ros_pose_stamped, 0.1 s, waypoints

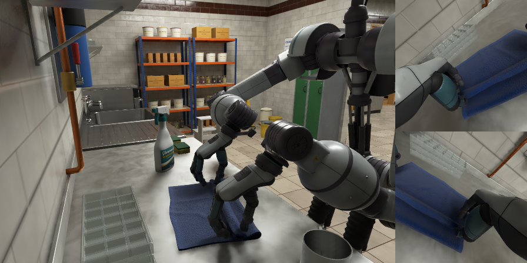R 584 -65 33, 1 0 -100, 98 -20 1, 30, tips 21 32 153, 30 83 155, 6 83 154. L 641 198 35, 0 0 -100, -98 19 0, 32, tips 21 -32 153, 30 -84 154, 6 -84 154. Camera 923 668 425, -36 -90 -26, -93 38 -2
right_pose: {position: {x: 0.5838, y: -0.0647, z: 0.0332}, orientation: {x: 0.775, y: 0.632, z: 0.002, w: 0.002}}
right_gripper: {position: 0.0300}
right_thumb: {thumb_x: 0.0213, thumb_y: 0.0324, thumb_z: 0.1532}
right_index: {index_x: 0.0298, index_y: 0.0828, index_z: 0.1545}
right_middle: {middle_x: 0.0060, middle_y: 0.0829, middle_z: 0.1544}
left_pose: {position: {x: 0.6412, y: 0.1983, z: 0.0349}, orientation: {x: 0.635, y: -0.772, z: -0.001, w: 0.001}}
left_gripper: {position: 0.0317}
left_thumb: {thumb_x: 0.0213, thumb_y: -0.0323, thumb_z: 0.1528}
left_index: {index_x: 0.0299, index_y: -0.0842, index_z: 0.1541}
left_middle: {middle_x: 0.0056, middle_y: -0.0844, middle_z: 0.1540}

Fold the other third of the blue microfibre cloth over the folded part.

right_pose: {position: {x: 0.6404, y: -0.0762, z: 0.0419}, orientation: {x: 0.774, y: 0.633, z: 0.002, w: -0.001}}
right_gripper: {position: 0.0331}
right_thumb: {thumb_x: 0.0213, thumb_y: 0.0314, thumb_z: 0.1533}
right_index: {index_x: 0.0300, index_y: 0.0838, index_z: 0.1546}
right_middle: {middle_x: 0.0060, middle_y: 0.0849, middle_z: 0.1546}
left_pose: {position: {x: 0.6970, y: 0.1870, z: 0.0439}, orientation: {x: 0.635, y: -0.772, z: 0.000, w: 0.001}}
left_gripper: {position: 0.0322}
left_thumb: {thumb_x: 0.0213, thumb_y: -0.0314, thumb_z: 0.1528}
left_index: {index_x: 0.0300, index_y: -0.0853, index_z: 0.1542}
left_middle: {middle_x: 0.0056, middle_y: -0.0843, middle_z: 0.1541}
